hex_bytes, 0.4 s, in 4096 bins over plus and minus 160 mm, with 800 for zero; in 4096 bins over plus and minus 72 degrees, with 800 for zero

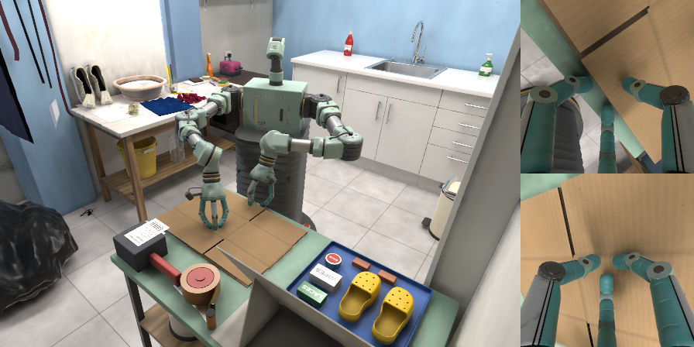R -144 733 909, 7 91 -42, -17 42 89, 18, tips 0 -18 147, 15 8 146, -15 7 146. L -8 742 1065, -26 91 -31, -58 -40 -71, 40, tips 0 28 147, 24 -14 146, -24 -14 146. Base. Camera 1544, 1 50 87, 100 -1 0

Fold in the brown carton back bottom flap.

800800800800800800DA28008008008058158107FB8138107FF8417DE7D9805803B7B800800800800800800800800800800800800
